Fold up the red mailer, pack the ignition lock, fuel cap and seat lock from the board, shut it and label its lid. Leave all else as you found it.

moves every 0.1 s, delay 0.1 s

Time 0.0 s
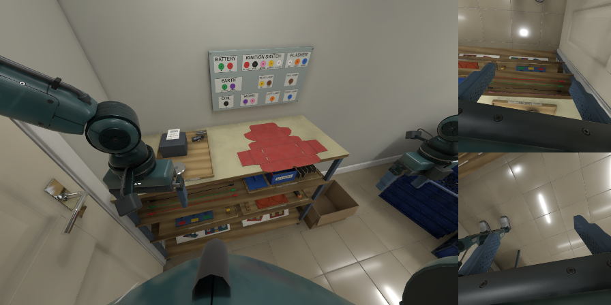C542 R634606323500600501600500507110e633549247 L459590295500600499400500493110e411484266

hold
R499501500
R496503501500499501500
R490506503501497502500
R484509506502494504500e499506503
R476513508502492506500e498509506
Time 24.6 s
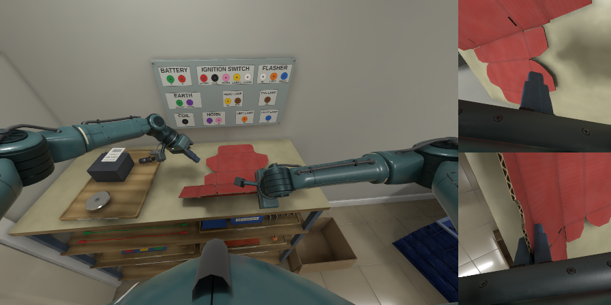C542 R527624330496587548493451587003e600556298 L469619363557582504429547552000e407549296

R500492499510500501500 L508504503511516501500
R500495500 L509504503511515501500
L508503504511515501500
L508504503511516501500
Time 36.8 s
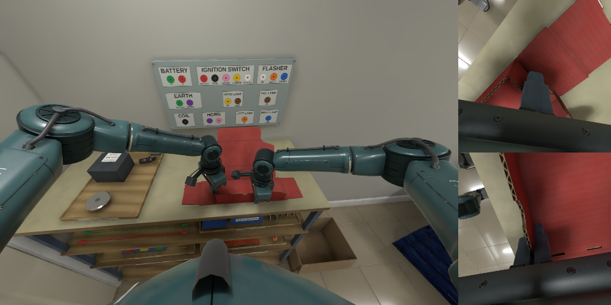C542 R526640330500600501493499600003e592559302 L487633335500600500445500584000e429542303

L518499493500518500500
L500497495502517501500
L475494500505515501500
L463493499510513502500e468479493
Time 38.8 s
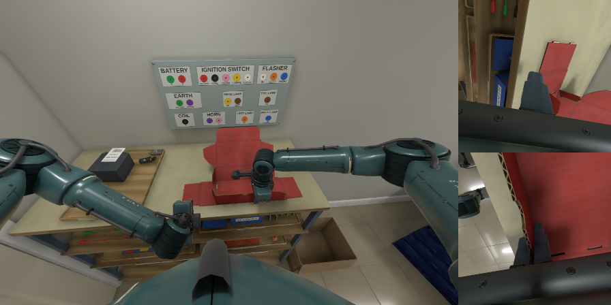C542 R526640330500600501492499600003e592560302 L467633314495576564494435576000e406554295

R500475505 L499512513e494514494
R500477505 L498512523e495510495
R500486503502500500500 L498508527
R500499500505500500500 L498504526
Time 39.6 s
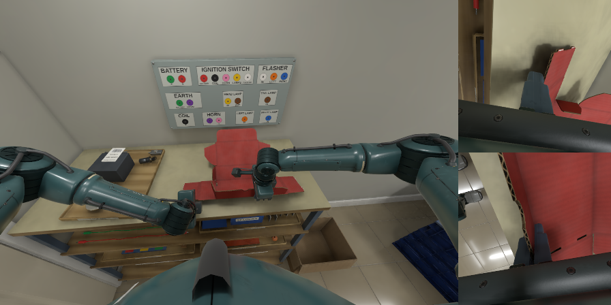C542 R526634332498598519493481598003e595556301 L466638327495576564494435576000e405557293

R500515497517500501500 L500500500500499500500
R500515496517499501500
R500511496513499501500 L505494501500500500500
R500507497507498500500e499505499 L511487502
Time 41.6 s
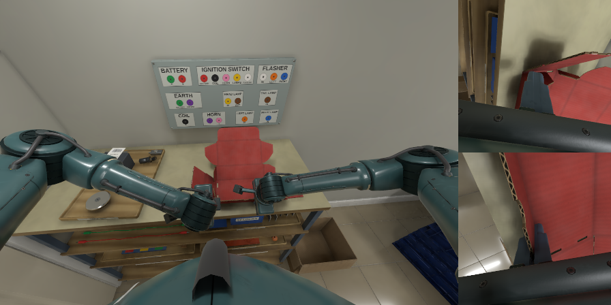C542 R526640330496593536494464593003e597561299 L482624319496582558493442581000e416552299

R501501499481500496500 L508486492486500499500
R501501500481499496500 L510487501484500499500
R501501500483499497500 L511489506485500499500
R500500500487500497500 L510490507488500499500
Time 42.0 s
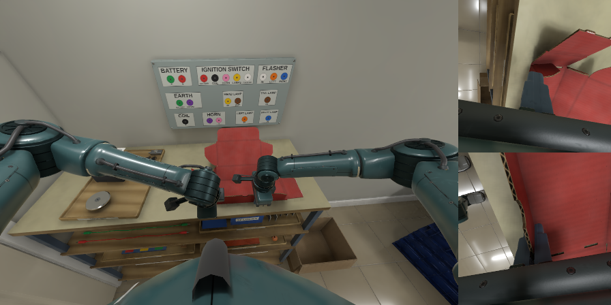C542 R526640330497599513493487599003e594559301 L485618316497591542493458591000e415547299

R500500500492500497500 L507494504493500499500
hold
hold
hold
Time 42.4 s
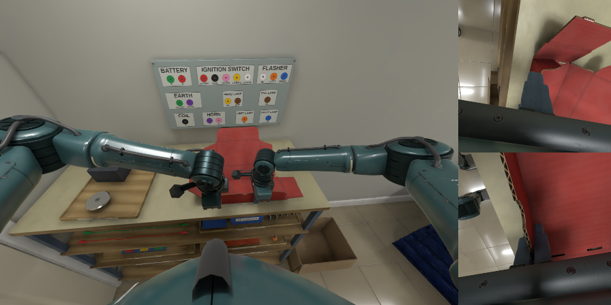C542 R526640330498600501493498600003e592559302 L488615318498595531493469595000e416545300

hold
L499501501
L498501501
hold
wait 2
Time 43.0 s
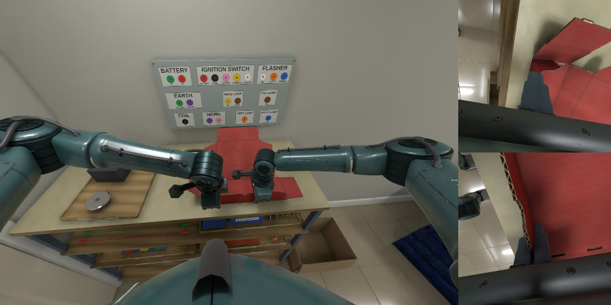C542 R526640330498600501493498600003e592559302 L487616318498595531492469595000e415546300

L506503504496500498526
L514505508491501496500
L520506512487502494500
L524508515485502492500
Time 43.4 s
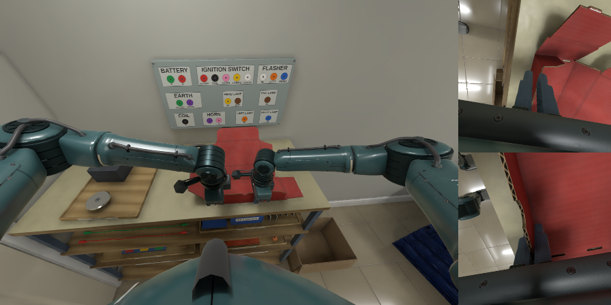C542 R526640330498600501493498600003e592559302 L491617321501597523492477597013e417547300

L525514515485501492500
L522521513487501493500e518516503
L515529508492501496500
L508533504
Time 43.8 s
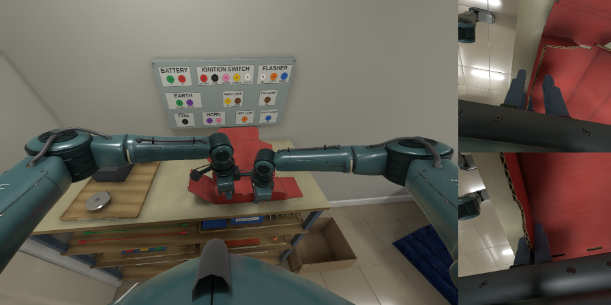C542 R526640330498600501493498600003e592559302 L500623326511599503493497600026e424553301

L504530502
L502523501
L501513500
hold
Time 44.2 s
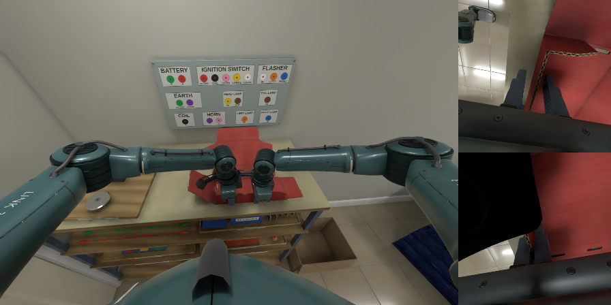C542 R526640330498600501493498600003e592559302 L503636327512599501493500600026e428561301

hold
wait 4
L500499501
hold
hold
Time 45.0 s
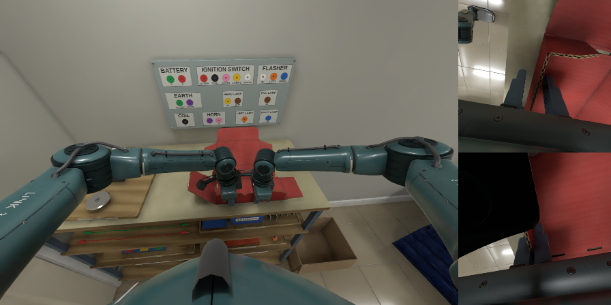C542 R526640330498600501493498600003e592559302 L503636327512599501493500600026e428561301

hold
R500501500498500498523 L500500500500500500474
hold
hold
R500500500500499499500
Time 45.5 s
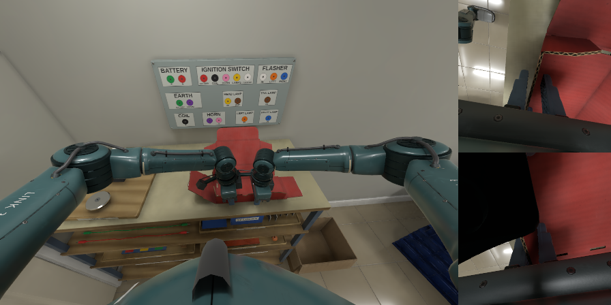C542 R526640330499600500493500600015e591559303 L503636327512599501493500600015e428561301

hold
hold
L500501499
hold
R500492500
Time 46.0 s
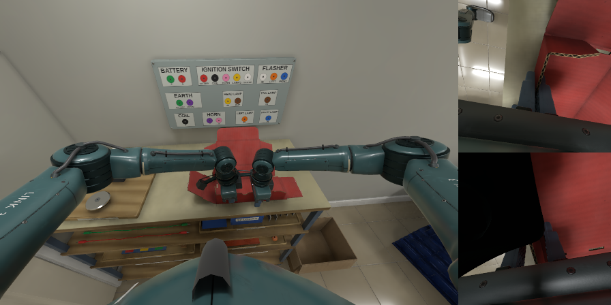C542 R526640330500600500492500600026e591559303 L503636327512599502493499600002e428561301

R501479500
R502464501e507481500
R503453502500501500500e510474499
R507454505499505502500
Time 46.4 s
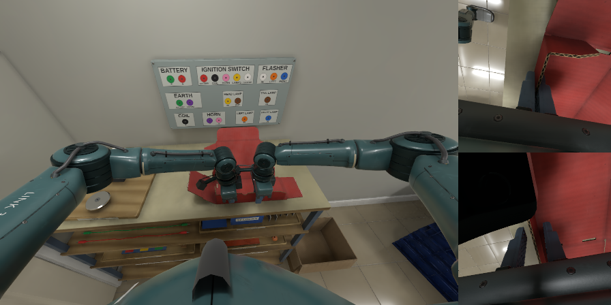C542 R526634330500600500492500600026e593555303 L503636327512599502493499600002e428561301

R513466509497512505500
R517479513496516506500 L501502500
R519487516496517507500
R518492516496517507500 L500503500
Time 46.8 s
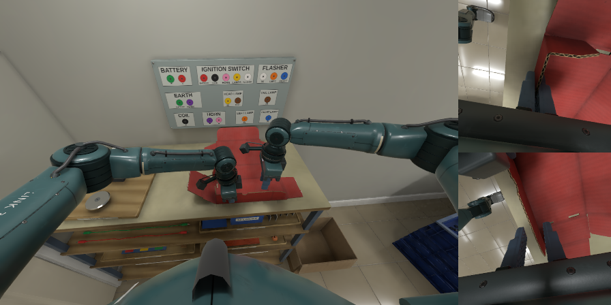C542 R531616334494600498507503600026e599548300 L503636327512599502493499600002e428561301

R518494515496518507500
R518493516497518507500
R518493516497517507500
R517493516496517507500
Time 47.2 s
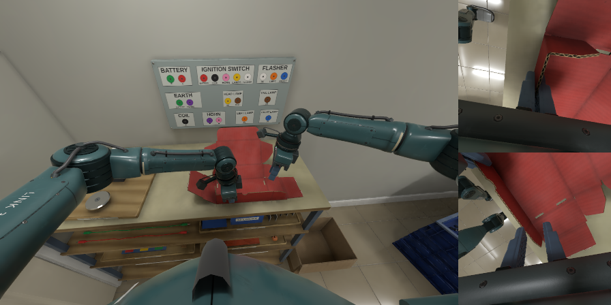C542 R539612341482598495532510594026e606548295 L503636327512599502493499600002e428561301

R517495516495517507500e507498494
R515496517495517506500
R514498517495517506500
R512501517494517506500
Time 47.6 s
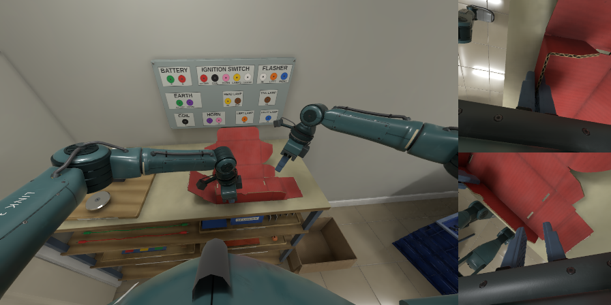C542 R546610348471595495554521582026e609548292 L503636327512599502493499600002e428561301

R511503518494517505500
R509504518493517505500
R508506518493517505500
R507508518492516505500
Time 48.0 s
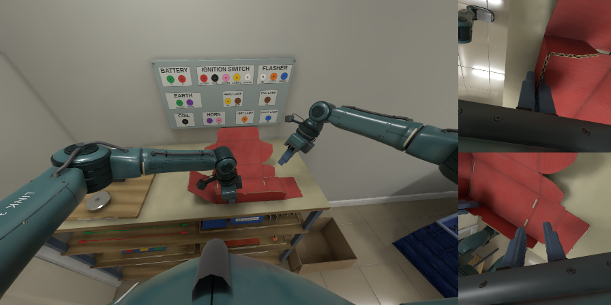C542 R551610355461592495570533563026e608550293 L503636327512599502493499600002e428561301

R506509518492516505500
R505509518492516505500
R505509518491516505500
R506510519491516505500
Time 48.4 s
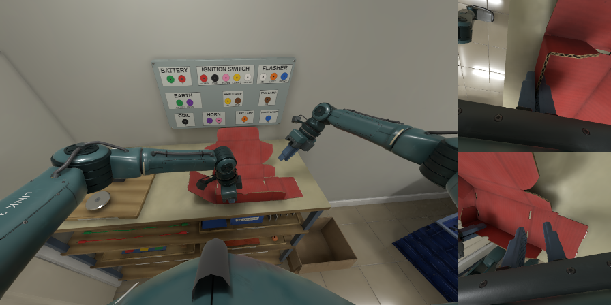C542 R554614363453588494580545540026e604554296 L503636327512599502493499600002e428561301

R505510520492516505500
R505509517492515504500
R504507514494512503500
R503505510496508502500
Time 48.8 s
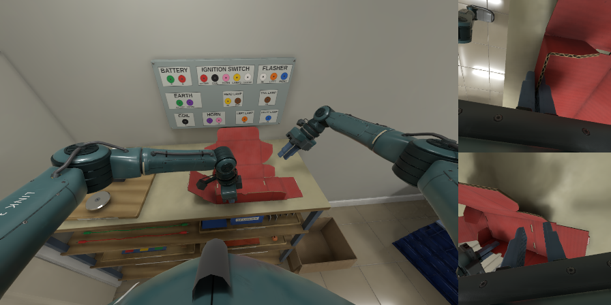C542 R557618371445583495582555514026e596558300 L503636327512599502493499600002e428561301

hold
hold
hold
hold
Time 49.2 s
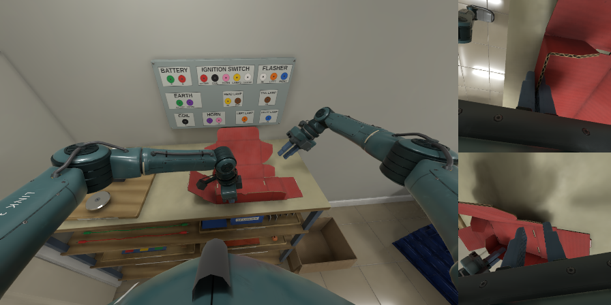C542 R557619373443582496582557506026e593559302 L503636327512599502493499600002e428561301

R499514501500500500474
R495527502
R486535500
R479535497500501500500e488514501
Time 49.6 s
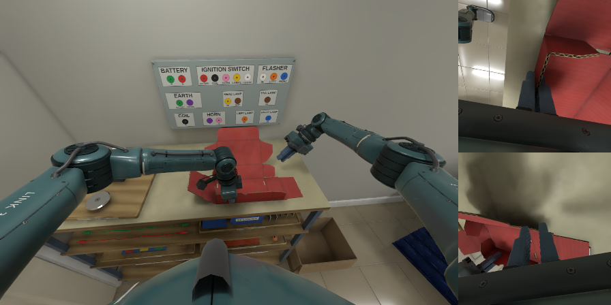C542 R556626373443582496582557506010e590562303 L503636327512599502493499600002e428561301

R479526489
R484513481
R491502474
R493496470
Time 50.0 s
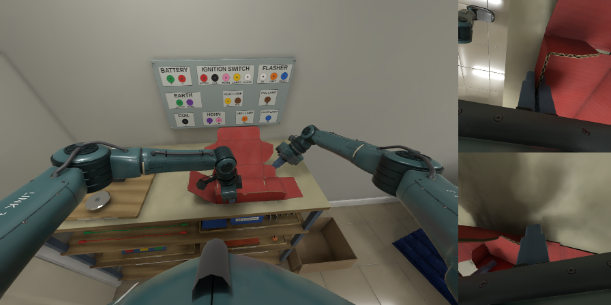C542 R548635368443582496582557505000e591566301 L503636327512599502493499600002e428561301

R489493471
R481492475
R474495484
R470498494e493497506 L500503500
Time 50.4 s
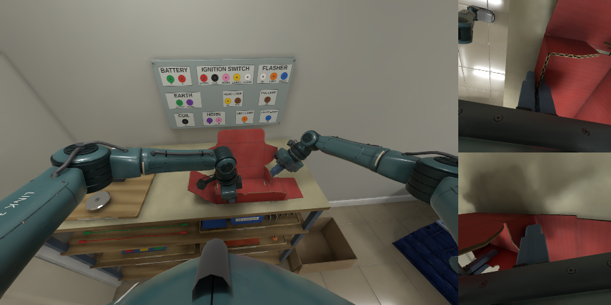C542 R542633356443582497582557505000e603564294 L503636327512599501494499600002e428561301

R470501502500499501500
R474503509
R485504508
R498501502
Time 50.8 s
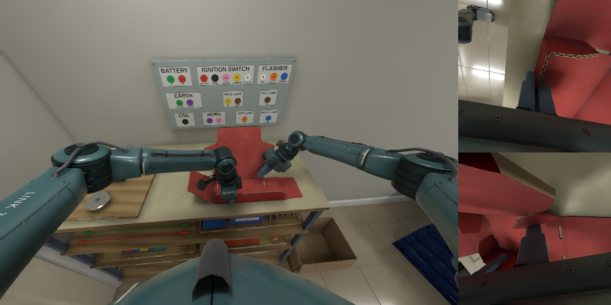C542 R531633358443582496582557506000e598564297 L503636327512599502493499600002e429561301

R518493490500499498500
R534486480501499496500
R539485479503497491500
R536488482504495486500
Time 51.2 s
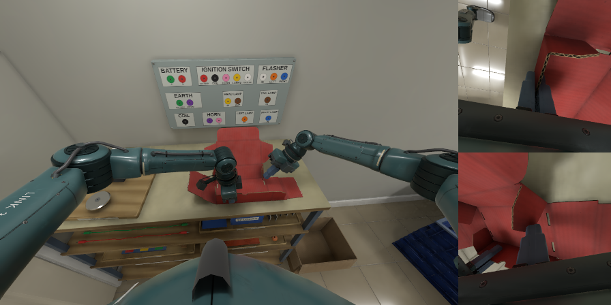C542 R540630352447584497584554507000e604562294 L503636327512599502493499600002e428561301

R530491482504493484500e516477491
R525494479503492484500e514480490
R519496475503491484500
R515498473504490485500
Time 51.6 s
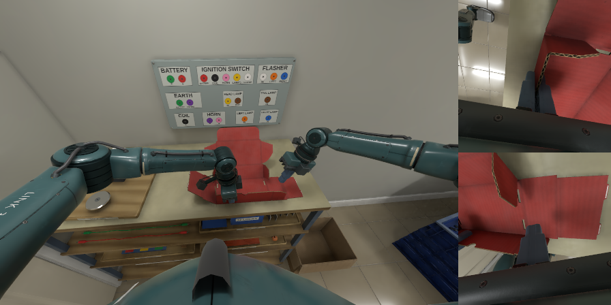C542 R552626343468595498593532519000e613553288 L503636327512599502493499600002e428561301

R509501472503490486500
R504505471502489486500
R496511472502488486500
R489515477502488487500
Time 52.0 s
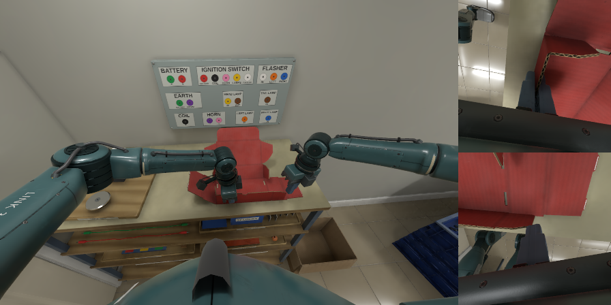C542 R555627331489599499593510535000e616550285 L503636327512599502493499600002e428561301

R485514492501487492500
R486509507500485496500e483502517
R493504516500483499500e487497513
R498501519500482500500
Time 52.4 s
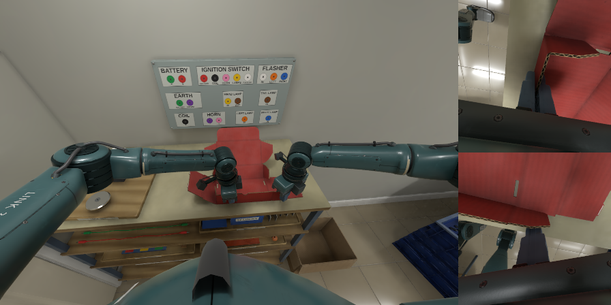C542 R549632329500600500584500554000e610551291 L503636327512599502493499600002e429561301

R498501520500482501500
R495500520500482500500
R490500518500482500500
R486500515500482500500
